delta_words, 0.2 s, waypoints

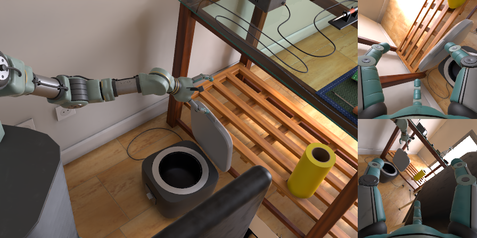R -80 938 367, 51 8 86, 85 -23 -48, 142, tips 0 -82 147, 71 41 147, -71 41 147. L 191 1073 1055, 71 60 38, 28 25 -92, 123, tips 0 70 146, 60 -35 147, -60 -35 147. Camera 1629, 8 75 65, 100 -10 0

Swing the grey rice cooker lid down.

R right 1 down 33 tipaway 0 L down 34t500500500i500500499m500500499
